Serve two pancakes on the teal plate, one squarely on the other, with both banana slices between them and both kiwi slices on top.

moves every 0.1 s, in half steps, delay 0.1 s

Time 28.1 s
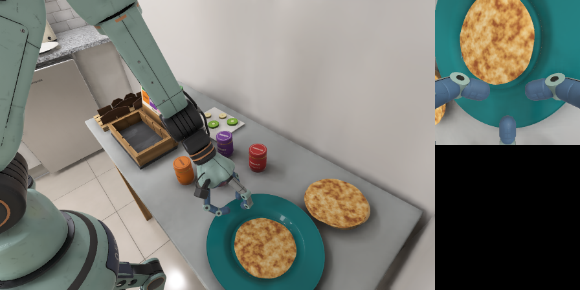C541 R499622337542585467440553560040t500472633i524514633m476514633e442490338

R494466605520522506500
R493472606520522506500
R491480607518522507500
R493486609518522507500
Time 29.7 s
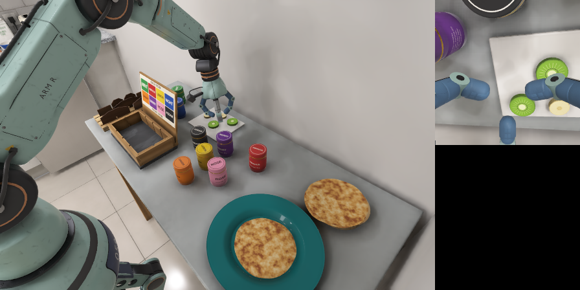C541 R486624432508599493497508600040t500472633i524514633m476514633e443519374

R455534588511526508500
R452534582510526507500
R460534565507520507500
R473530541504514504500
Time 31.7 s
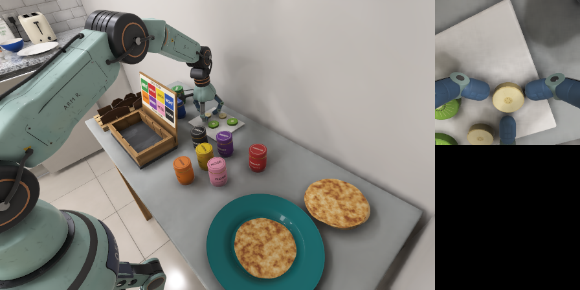C541 R474639454500600500521500598040t500472633i524514633m476514633e441536385

R500510500
R500500500
hold
hold
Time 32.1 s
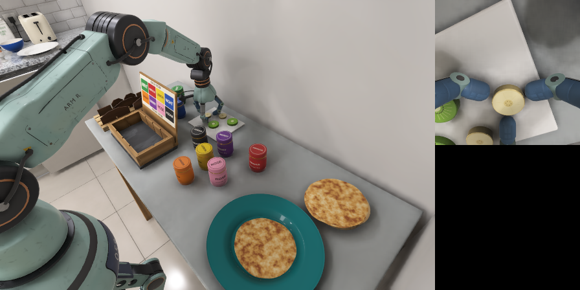C541 R474640454500600500521500598040t500472633i524514632m476514633e441536385

hold
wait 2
Rt500505500i496498500m504497500
R500502500
Rt500505500i496498500m504497500
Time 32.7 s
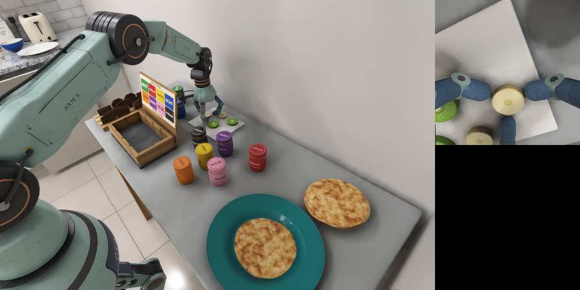C541 R474640454500600500521500598034t500476632i522512632m478513633e441536385

Rt500503500i496498500m504498500
Ri496498500m504498500
Rt500503500i496498500m504498500
Rt500503500
R500500500t500500499i499499499m502499499
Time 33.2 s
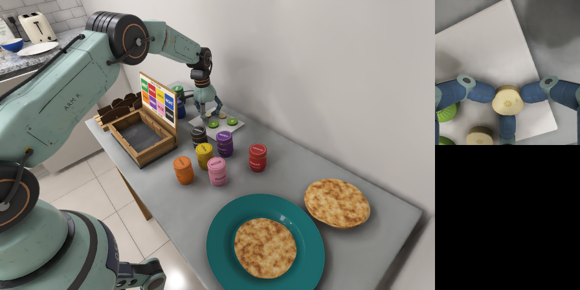C541 R474640454500600500521500598028t500478633i519511633m482510633e441536385

R501488499t500500499i498499499
R504472493m502499499
R517458475
R531450452
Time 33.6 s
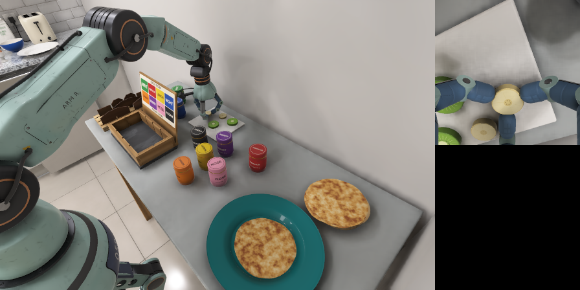C541 R475636453500600500521500598028t500477632i519511633m482510633e441534384

R544450431500498500500
R550454419
R547460414499498501500
R543464410
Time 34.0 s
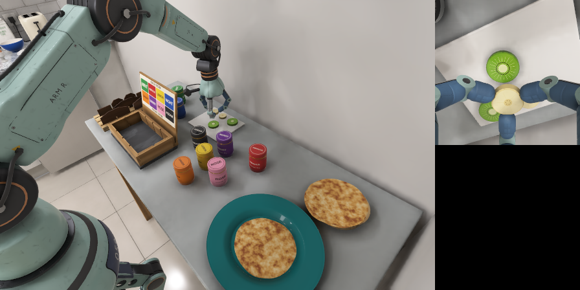C541 R484625438500600501520499598028t500477632i519511633m482510633e444521375

R540466407499498499500
R534468404
R530474400499498501500
R527480397499498501500
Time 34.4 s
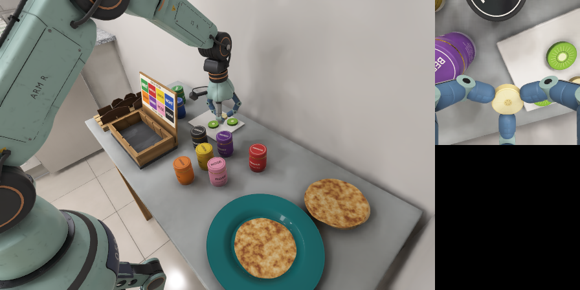C541 R493618414500600501518499598028t500477632i519511633m482510633e447505359

R524486397497498500500
R524492397
R524500397497498500500
R523504395
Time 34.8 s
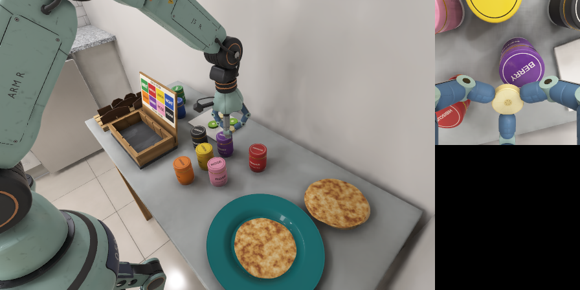C541 R498616391500600500517500599028t500477632i519511633m482510633e448498347

R520508395500498500500
R520512395500498500500
R520514395
R519518394497498500500
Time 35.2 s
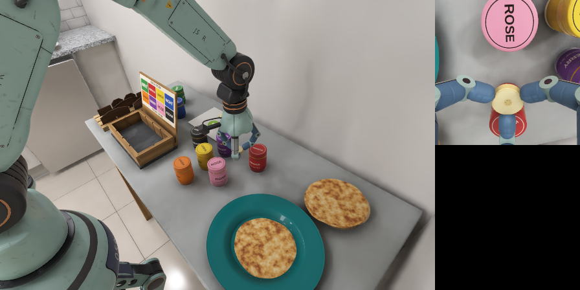C541 R503618368500600501515499599028t500477632i519511633m482510633e450494337

R517520395497496500500
R514524395
R513526394500498500500
R511528395
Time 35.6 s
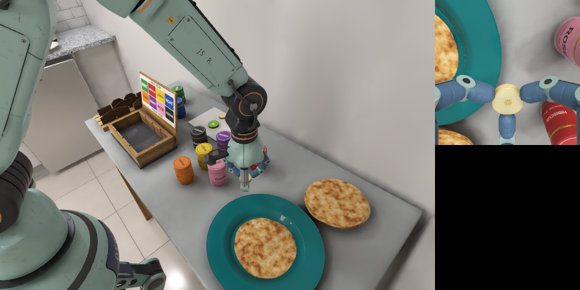C541 R506623348500600500513500599028t500477632i519511633m482510633e452494331

R510530397497498500500
R510532397497498500500
R510534400499498499500
R509536404499498499500
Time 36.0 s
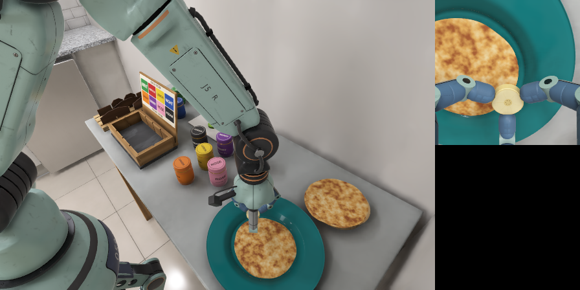C541 R509630323500600501512499599028t500477632i519511633m482510633e459497319

R506536424
R504536448499498501500
R501532473
R501524490499500499500
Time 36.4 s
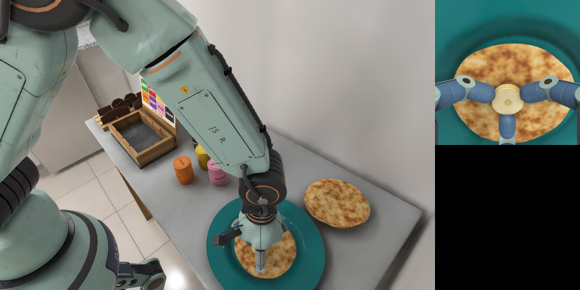C541 R510638311499600500510500599028t500477632i519511633m482510633e465501314

R499514499
hold
hold
hold
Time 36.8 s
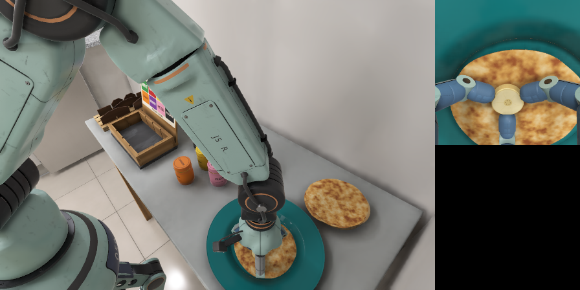C541 R509640310500600500511500599028t500477632i519511633m482510633e466502314

Rm501500499
Rt500498500i501501500m498501500
Rt500496500i504502500m495503500
Rt500495500i505503500m494504500
hold
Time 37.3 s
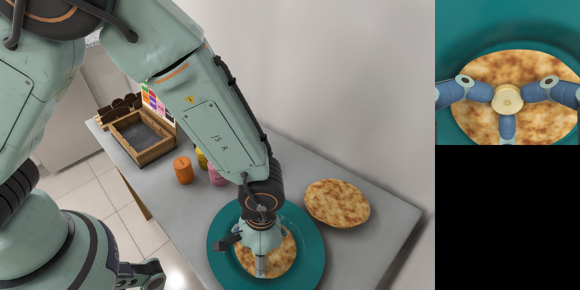C541 R509640311500600500511500599033t500475632i521512633m479512633e466502314

hold
hold
hold
R501490504
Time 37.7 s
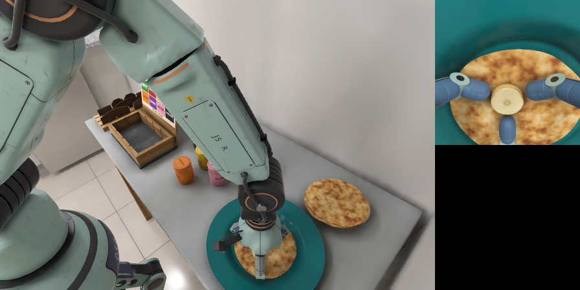C541 R509640311500600500511500599041t500472632i524514633m476514633e466502314

R500472514
R499460538
R494456568500498500500
R494456591
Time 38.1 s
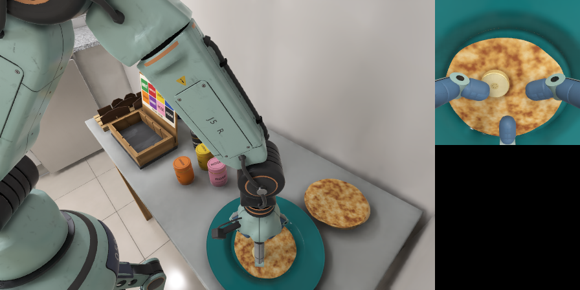C541 R509633316500600500511500599041t500472632i524514633m476514633e462499316

R494460602501498501500
R494466605501498501500
R493468606
R490470606500498500500
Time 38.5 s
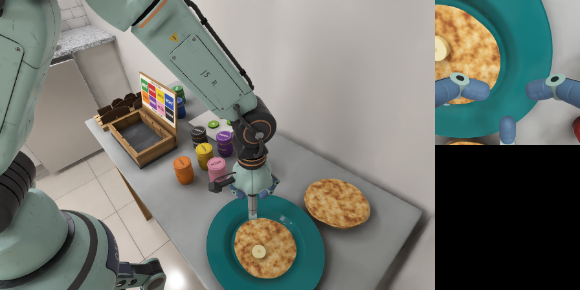C541 R507624341500600499509501600041t500472632i524514633m476514633e454494327

R491472607500496500500
R490476609
R489478610503498500500
R487480609503498500500
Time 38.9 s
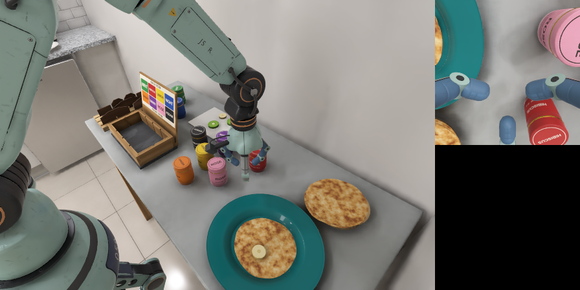C541 R505619365500600499507501600041t500472632i524514633m476514633e451495336

R487484609
R486490607501496501500
R486494607
R484498609
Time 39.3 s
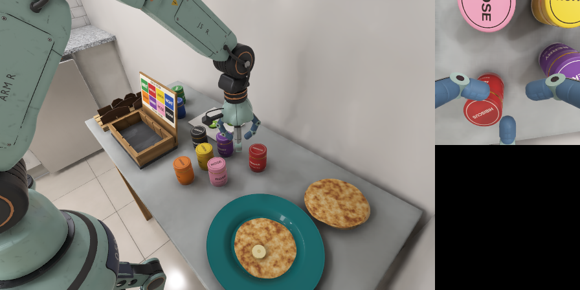C541 R502616388500600499505501600041t500472632i524514633m476514633e450499346

R483504610501498499500
R483510610
R481516609503498500500
R480524607501496501500
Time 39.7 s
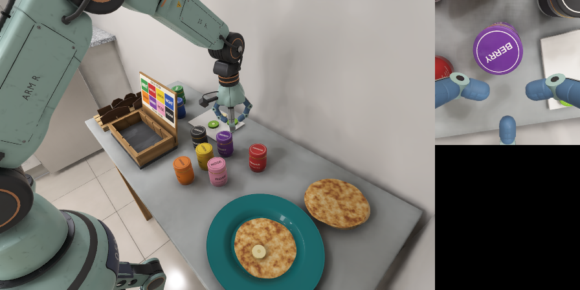C541 R499617410500600499504501600041t500472632i524514633m476514633e449505356

R479528603
R479534603
R479540600503498500500
R479546595
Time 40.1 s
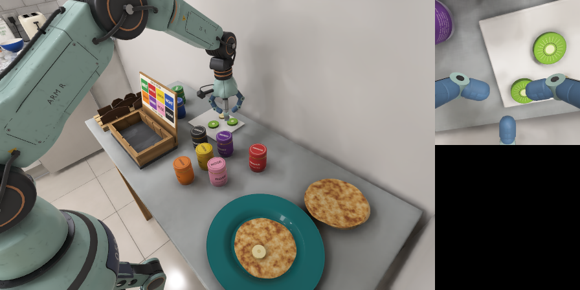C541 R494624432500600499502501600041t500472632i524514633m476514633e449518369

R482548586501498499500
R484546569501498499500
R491538542
R497524520
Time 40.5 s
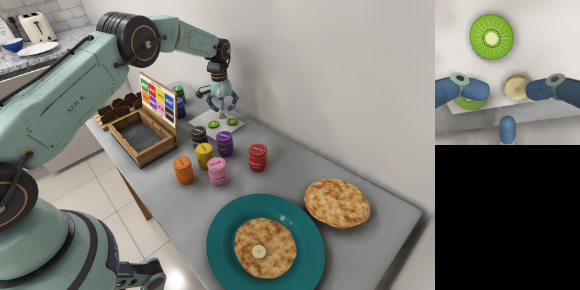C541 R490634450500600499500501600041t500472632i524514633m476514633e448539382

R499510507
hold
hold
hold
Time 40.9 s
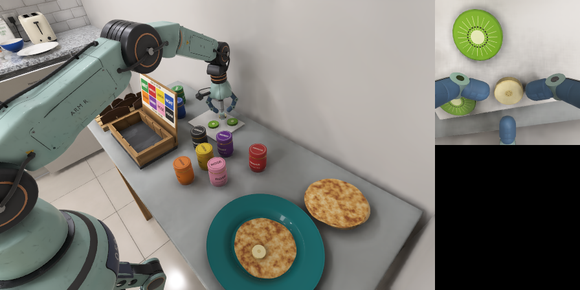C541 R490636451500600500500500600041t500472632i524514633m476514633e448541382

R501502499
R500508500
R501510501
R501510501
R500512500
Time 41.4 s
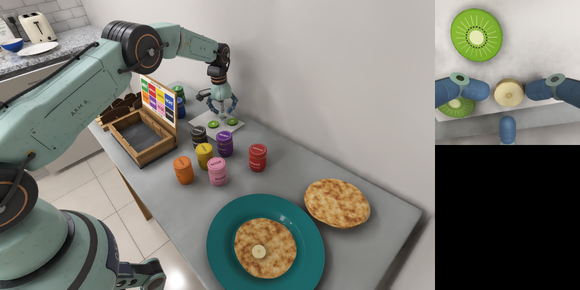C541 R490637451500600500500500600041t500472632i524514633m476514633e448542383

R500512500
R500510500
R500510500
R499510499
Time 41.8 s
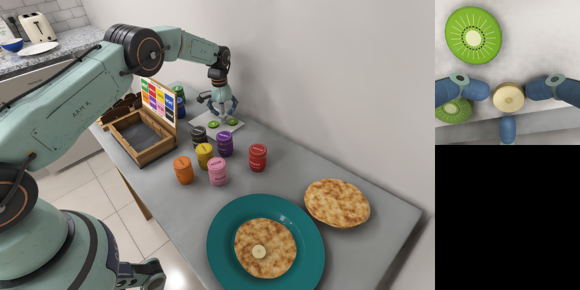C541 R490639451500600500500500600041t500472632i524514633m476514633e448543383

R500500500
hold
hold
hold
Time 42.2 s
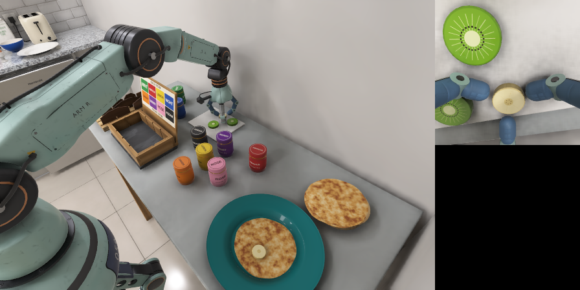C541 R490640451500600500500500600041t500472632i524514633m476514633e448543383

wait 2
Rt500505500i497498500m503498500
R499502501t500506500i496497500m504497500
Ri496497500m504497500
Rt500503500i496497500m504498500
Rt500503500i496498500m504498500
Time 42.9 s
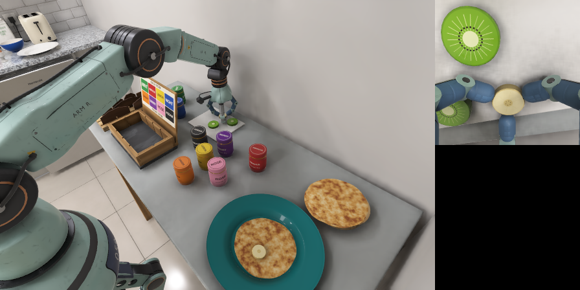C541 R490640451500600500500500600031t500477633i521512632m480511633e448543383

Ri496497500m504498500
Rt500503500
R500500500t500500499i498499499m501499499
R500486500i498499499m502499499
R499468499t500501499
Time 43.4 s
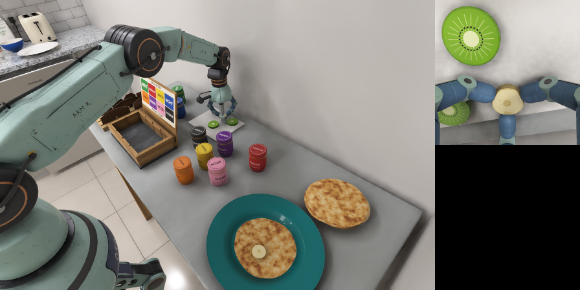C541 R490639451500600500500500600028t500478633i519512633m482510633e448543383

R501442490500498500500i498498499
R506428477500496500500
R511426452500496500500
R516438428500494500500
